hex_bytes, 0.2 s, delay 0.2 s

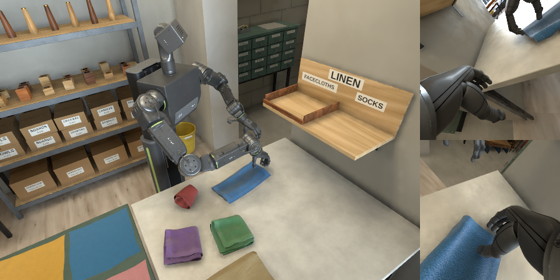R 180 869 964, -10 99 -8, 78 13 61, 41, tips 13 13 104, 17 66 105, 3 66 105, -10 66 102, -23 68 92. L 177 861 1194, 12 99 -8, -83 14 55, 60, tips 13 -3 105, 18 -76 106, 3 -75 105, -11 -76 102, -23 -77 91. Base. Camera 907, -4 58 81, 100 8 0

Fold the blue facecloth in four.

7FF8058158008008008008008008008008008008008008008008008008008008007EF8058048018007F341C800800800800800800800800800800800800800800800800800800
